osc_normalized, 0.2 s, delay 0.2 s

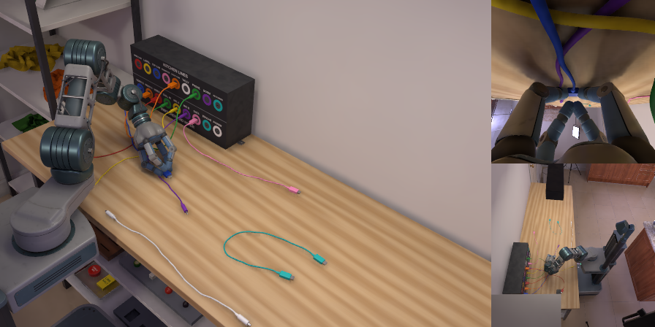R 496 7 27, -15 -76 -63, 61 -57 55, 14, tips 0 -23 157, 23 0 157, 0 9 152, -9 0 152. Base. Camera -324 -940 1026, 63 48 -62, 64 -77 5

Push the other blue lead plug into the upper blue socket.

[-0.004, 0.001, 0.110, 0.000, 0.000, 0.000, 1.00, 0.000, -0.015, 0.012, 0.020, 0.000, 0.016, 0.000, 0.020, 0.017, -0.020, 0.000, 0.018, 0.000, 0.000, 0.000]
